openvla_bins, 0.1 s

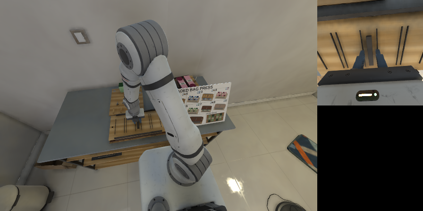R -148 112 772, 0 60 80, 98 -14 11, 30. Base. Head -10 53. Camera 755, 0 -60 -80

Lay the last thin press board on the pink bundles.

128 129 129 128 128 128 0 128 128 128 128 128
